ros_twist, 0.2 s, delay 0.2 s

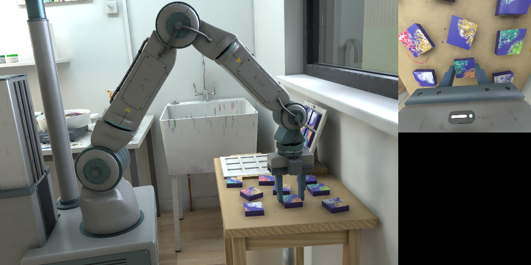R 535 -32 22, 0 0 -100, 100 -6 0, 47. Camera 201 -848 434, 12 96 -25, 99 -14 -8

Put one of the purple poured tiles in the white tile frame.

twist: {linear: {x: -0.005, y: 0.063, z: 0.070}, angular: {x: 0.00, y: 0.00, z: 0.00}}
gripper: {position: 0.042}
